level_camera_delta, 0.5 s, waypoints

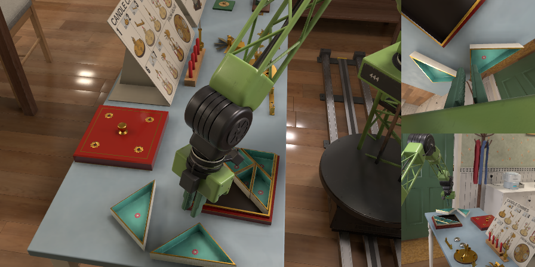R -25 697 497, -22 97 -12, 74 9 -67, 14. Base. Camera 1574, 0 69 72, 100 1 0

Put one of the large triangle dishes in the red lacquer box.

R482526481489524497500 B500500500
